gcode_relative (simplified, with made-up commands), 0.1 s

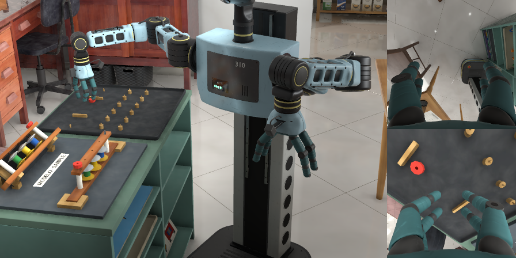R 140 -668 74, 1 1 -100, 30 95 1, 37, tips 18 -26 131, 19 27 131, -19 26 131, -19 -26 131. L 518 402 276, 0 0 -100, 0 -100 0, 112, tips 19 66 131, 19 -66 131, -19 -66 131, -19 66 131. Base. Camera 1622 954 947, -73 -54 -43, -59 81 -2

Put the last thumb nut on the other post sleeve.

T1 G91 G1 X-13.1 Y-11.3 Z-4.5 A0.0 B0.0 C1.9 S36.9
